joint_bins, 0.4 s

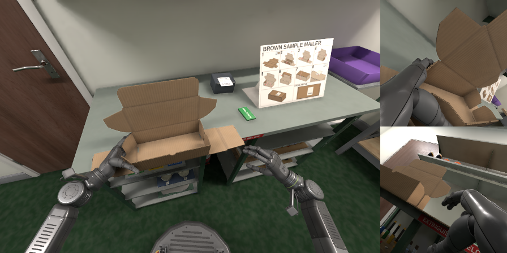R joints -8 25 8 93 135 -64 -104, 397 -214 836, 53 76 -38, 20 32 93, 84, tips 15 -3 125, 24 97 125, 6 96 125, -10 40 66, -22 39 60. L joints -23 28 11 119 112 -31 6, 373 211 894, 30 -95 -4, -95 -30 -2, 96, tips 20 35 110, 19 -132 105, 4 -131 108, -13 -131 105, -31 -125 84. Torso joints 271. Base. Head 3 45. Camera 97 3 1358, 66 4 -75, 6 -100 0

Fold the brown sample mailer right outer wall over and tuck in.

132 75 139 88 135 117 68 223 128 128 128 128 128 128 128 128 128 128 128 128 128 128 128 128 128 128 128 128 128 128 255 128 128 128 128 128 128 128 128 128 128 128 128 128 128 128 128 128 128 128 128 128
